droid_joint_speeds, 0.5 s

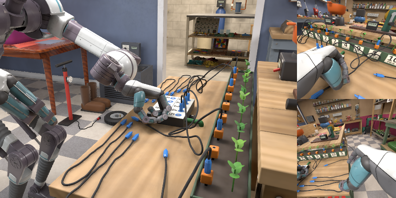R joints 21 82 23 105 99 -49 36, 700 -507 198, 18 62 -76, 97 -25 2, 50, tips 22 10 153, 21 107 155, 9 54 92. L joints 95 14 -72 99 8 -91 124, 830 -144 26, 45 -41 -79, -73 -68 -7, 0, tips 24 -48 133, 28 -65 136, 7 -55 92. Torso joints 284. Base. Camera 1084 -857 409, -35 86 -37, 93 37 0

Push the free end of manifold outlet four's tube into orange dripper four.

[-0.01, -0.06, 0.08, 0.03, -0.05, -0.07, 0.03, 0.58, 0.000, 0.000, 0.000, 0.000, 0.000, 0.000, 0.000, 0.000, 0.000, 0.11, -0.03, -0.03, -0.22, 0.20, 0.54, -0.33, 1.00, 0.000, -0.003, -0.001, 0.000, 0.003, -0.001, 0.000, 0.001, -0.007, -0.001, 0.001, 0.000, 0.000]
